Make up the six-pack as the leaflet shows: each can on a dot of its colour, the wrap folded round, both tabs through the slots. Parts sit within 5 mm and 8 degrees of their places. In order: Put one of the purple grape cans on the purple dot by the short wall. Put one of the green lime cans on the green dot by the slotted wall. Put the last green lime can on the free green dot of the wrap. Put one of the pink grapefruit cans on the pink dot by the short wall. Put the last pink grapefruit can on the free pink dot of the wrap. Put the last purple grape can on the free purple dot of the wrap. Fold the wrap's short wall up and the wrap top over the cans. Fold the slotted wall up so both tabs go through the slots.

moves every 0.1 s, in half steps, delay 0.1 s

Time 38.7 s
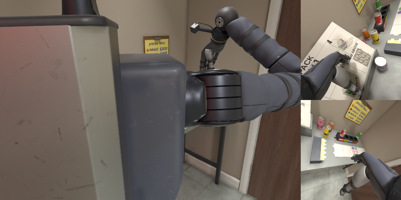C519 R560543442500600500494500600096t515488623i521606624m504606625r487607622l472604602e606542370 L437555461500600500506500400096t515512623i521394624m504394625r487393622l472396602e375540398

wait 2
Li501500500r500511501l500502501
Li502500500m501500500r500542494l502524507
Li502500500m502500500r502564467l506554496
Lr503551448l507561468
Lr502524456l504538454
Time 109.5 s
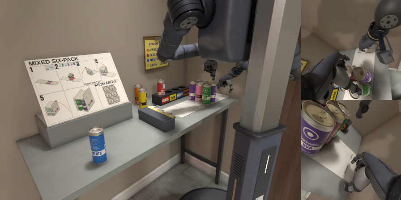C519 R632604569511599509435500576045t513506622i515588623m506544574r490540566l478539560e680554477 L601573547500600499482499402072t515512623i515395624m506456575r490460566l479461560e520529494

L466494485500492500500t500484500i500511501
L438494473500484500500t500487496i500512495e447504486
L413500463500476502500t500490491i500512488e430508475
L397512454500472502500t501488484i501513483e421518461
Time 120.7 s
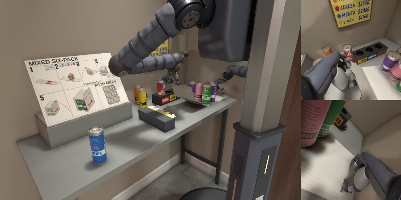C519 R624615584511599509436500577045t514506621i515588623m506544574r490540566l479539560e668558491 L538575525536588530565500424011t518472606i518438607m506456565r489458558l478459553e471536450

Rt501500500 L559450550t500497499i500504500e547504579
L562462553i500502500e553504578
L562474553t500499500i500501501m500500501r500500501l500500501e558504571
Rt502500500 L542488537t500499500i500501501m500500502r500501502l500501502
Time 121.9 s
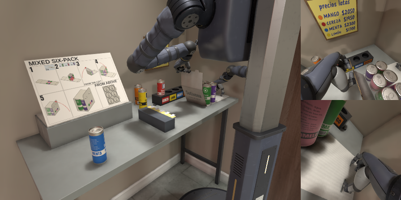C519 R624615584511599509436500576046t514505621i515588623m506544574r490540566l479539560e667558491 L557564541536588530565500424003t517467606i519443607m507456568r490459560l479460555e488537471

R489504490t501502500 L577506564t500501501i499496501m500500505r500502504e573498559
R484504485t501503499 L567516556i499497501m500500505r500501503e568500546
R479502480t502503499 L546524538m500500502l500500501e552504527
R474502477t502503499i503499500 L526528523i500499500m500500501r500499502
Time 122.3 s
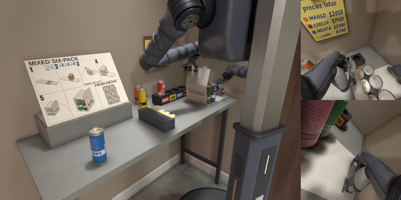C519 R623616583511599510436500577045t510507621i513590622m506544574r490540566l479539560e667559489 L572567554535589530565500424006t517468606i518438608m507456574r490460564l478460557e502537481

R470502476t502503499 L510530508l500501501
R475502479t501504499i503498500 L502534501
R475502479 L500536500
R477502481t502502500 L500536500l501500501
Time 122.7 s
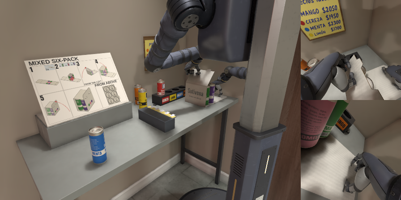C519 R618616580511599510436500577042t510510619i514590622m506544574r490540566l479539560e665560487 L574573556536588530565500424006t517468606i518438607m507457574r490460566l478460559e504540480

R479502480t502501500i503496500 L500536500
R482502484i503496501 L500534502l501500501
R487502487i504495501 L503530503e506504501
L507524504
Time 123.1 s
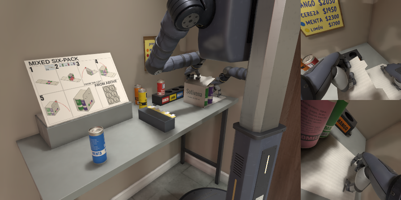C519 R615616577511599510436500577040t511511619i514590622m506544574r490540566l479539560e663561485 L575581556536588530565500424006t517468606i518438608m507457574r490460566l479460559e506542479

R500502498t502499501 L508518508
R504500501t503495502 L510514508
R504500501t500494502i503496500 L508510506
L507506504
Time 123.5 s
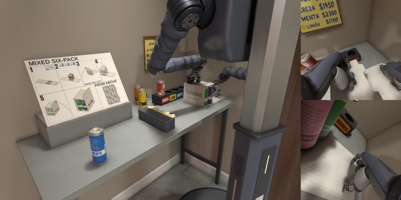C519 R615615577511599509436500577041t513510621i517588623m506544574r490540566l479539560e664561486 L577584558536588530565500424006t517468606i518438608m507457574r490460566l479461560e508542480

R502502500t499495501i501498500
Rt501497500i500498500 Lt501500501
Rt503499500
Ri499499500 Lt501501501
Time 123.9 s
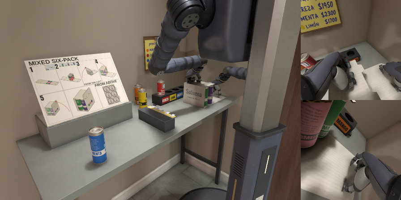C519 R616615577511599509436500577045t513505622i517586622m506544574r490540566l479539560e664561486 L577584558536588531565500424006t518467606i518438607m507457574r490460566l479461560e508542480

R500498500t502504496i499495490 Lt500501501
R500490500t502506491i499492485
R504484499498506500500t502506491i499498492
R514490497499520502500t501505492i500498494
R525500492499540506500t501505493 Lt499502501
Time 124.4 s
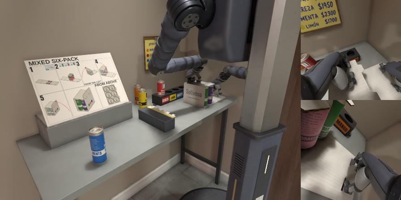C519 R617613577511599508438500579036t515511613i516580611m506544574r490540566l479539560e664562484 L577584558536588531565500424006t518467606i518438607m507457574r490460566l479461560e509542480

R544508486498564509500t500506500i500494498m500500499r500500499l500500499
R555510481498580511500t500500499i500500499m501500500r499500500l501500500 Li499500501
R562514475498588511500t500501498r500500501e445518441
R558516476496584511500r500500501e475506463 Lt499502502
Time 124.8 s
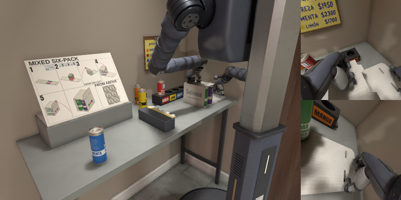C519 R626615573506600502482499598030t515515610i516576608m506544574r490540566l479539559e653566471 L577584558536588531565500424006t518468606i518438608m507457574r490460566l479461560e509542480

R549516482498570509500e494500483
R537516489499552506500m499500500e503500493
R519516493499530502500e506498501
R508514498500514500500e507498503
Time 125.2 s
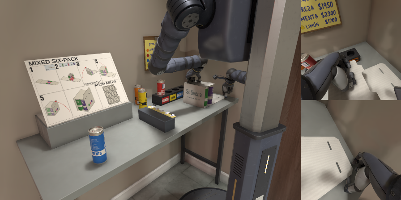C519 R635618569500600500528500596030t516516607i516578608m506544574r490540567l479539560e653566469 L577584558536588531565500424006t517468606i518438608m507457574r490460566l479461560e509542480

R502510501e502500501
hold
Lt500503501
hold
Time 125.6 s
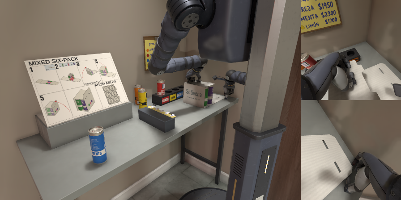C519 R635620569500600500532500595030t516516607i516578607m506544574r490540567l479539560e653566469 L577584558536588531565500424007t518469606i518438608m507457574r490460566l479461560e509542480

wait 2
R494504493e505498497
R489504488e509496494
R489504488e513496495 Li499499500
R492502492e515496501
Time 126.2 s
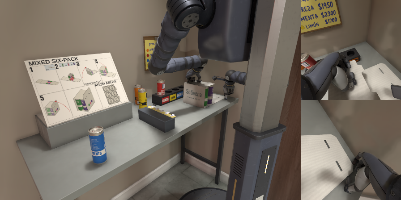C519 R634620568500600500532500595029t516517607i516578607m506544574r490540567l479539560e655565469 L577584558536588531565500424007t518469606i518438608m507457574r490460566l479461560e509542480

R497496495499500502500 Lt499501501
R500488498495500505500
R500478500490500511500i500497500
R500472502484500518500
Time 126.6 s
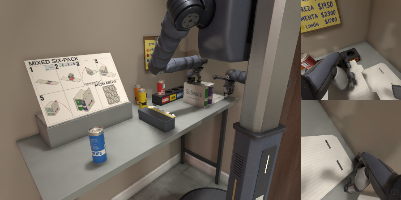C519 R633617567496600497532505595031t516516607i516580608m506544574r490540567l479539560e657565470 L577584558536588530565500424006t518468606i518438608m507457574r490460566l479461560e509542480

R500468500480498521500
R498464500479498523500i500496499
R498462499479500523500
R495460497481500523500
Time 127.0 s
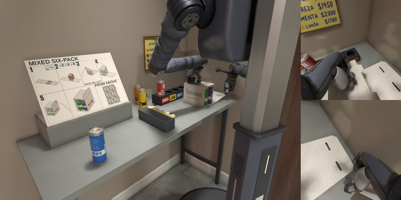C519 R633610566480596482529524593030t516516607i516579608m506544574r490540567l479539560e661564476 L577584558536588530565500424006t518468606i518438608m507457574r490460566l479461560e509542480

R493458496480500521500 Li500500501
R490454492480500521500i500496499
R488452491480498521500i500495499
R487452489480498521500
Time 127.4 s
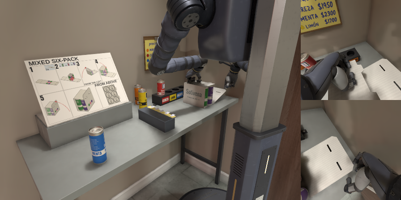C519 R631599565465588469524540588030t516516607i516579607m506544574r490540567l479539560e662562481 L577584558536588531565500424006t517468606i518438608m507457574r490460566l479461560e509542480

R482450486482500521500
R479450482484498518500i500496499
R476452477486492520500
R475452473491488523500i500498500 Li499499500
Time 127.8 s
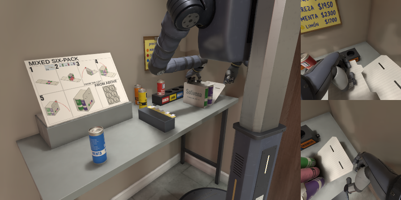C519 R627588561454579459515553583029t516516607i516576606m506544574r490540567l479539560e661562485 L577584558536588531565500424006t517468606i518438608m507457574r490460566l479461560e509542480

R474454469497484523500i500499501
R472458468503480522500i500500501e516498488 Lt499501500
R469464464511476520500e530494479
R467468463518474516500i499501501e522496470
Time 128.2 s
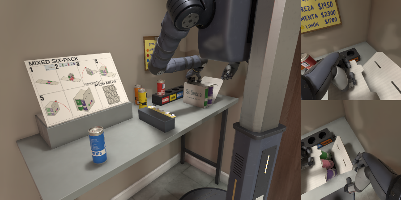C519 R620579554448572454495552586028t516516607i516576607m506544574r490540567l479539560e664562483 L577584558536588530565500424007t517468606i518438608m507457574r490460566l479461560e509542480

R464474461520474516500
R462480460520472516500i499501501
R462486460520472516500i500501500
R465494463520474516500i500501500 Lt499500500
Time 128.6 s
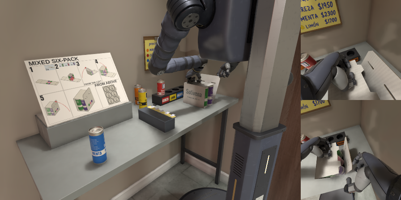C519 R612574545450573454472536589029t516516607i516577608m506544574r490540567l479539560e665562475 L577584558536588531565500424007t517468606i518438608m507457574r490460566l479461560e509542480

R469500466518476514500
R470504470515480511500i500501500
R471504474510488506500
R472504476
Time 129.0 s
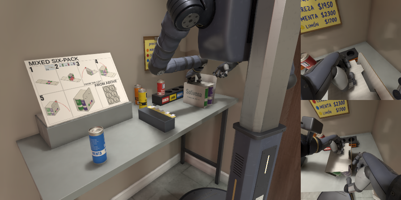C519 R606574538450574455457523587030t516516607i516578608m506544574r490540567l479539560e663563468 L577584558536588531565500424006t517468605i518438607m507456574r490460566l479461560e509542480

R479504482 Li500500501
R488502491 Lt500500499
R492502494
Lt501500500
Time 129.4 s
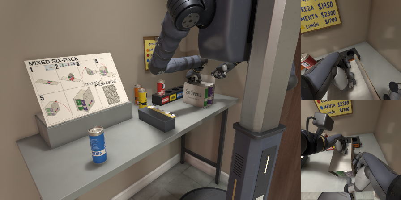C519 R604575536450575456457523587030t516516607i516578607m506544574r490540567l479539560e662563466 L577584558535588531565500424006t517468605i518438607m507457574r490460566l479461560e509542480

R501500504 Lt500500501
R509502510 Lt500500502
R519504518 Lt500500501
R523504521 Lt500500501i499499501
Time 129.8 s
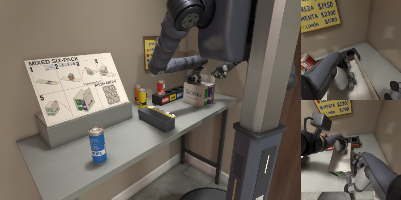C519 R606575538450574455457523587030t516516607i516578608m506544574r490540567l479539560e663563468 L577584558536588531565500424006t517468606i518438608m507457574r490460566l479461560e509542480

R516502517
R506500507
hold
Lt500501501
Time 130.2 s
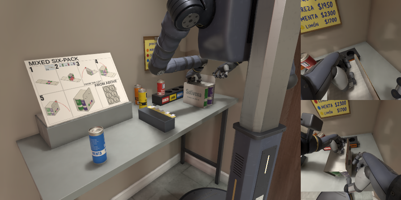C519 R608575540450574455457523587030t516516607i516578608m506544574r490540567l479539560e664562469 L577584558536588531565500424006t517468606i518438608m507457574r490460566l479461560e509542480

Li499498501
hold
R500502502
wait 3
R504498501t499493508i499503507 L498496500t500510502i498489501
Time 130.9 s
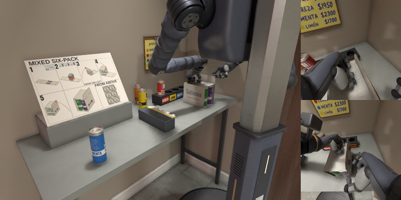C519 R608575540450574455457523587030t516516607i516578608m506544574r490540567l479539560e664562469 L577584558536588531565500424006t517468606i518438608m507457574r490460566l479461560e509542480

R513492501 L496486499t498521503i496478500
R528480496i499505507e510496498 L490464494t497525508i496475507
R538472489i500503503 L485444487t497514506i498488506
R543468482 L477432479t498504504i500497506e466480504
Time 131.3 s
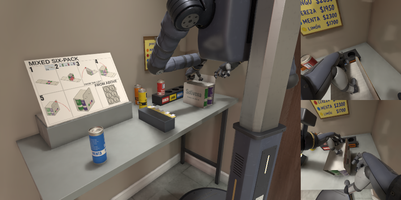C519 R613572539450574456457523587039t515509615i515584616m506544574r490540567l479539560e667562469 L576578557536588530565500424042t515491614i514413614m507456574r490460566l479461560e506541480

R544468477 L471434474t500499502e462478503
R536472479 L472444478
R527480485 L477460483t501500501
R515490492 L488480491
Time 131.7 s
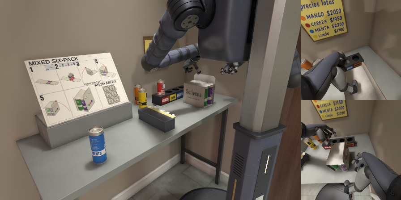C519 R621566535450575456457523587040t515509615i515584616m506544574r490540567l479539560e671559466 L570566552536588531565500424040t515490616i515415616m507456574r490460566l479461560e499537480

L497494497
hold
hold
hold
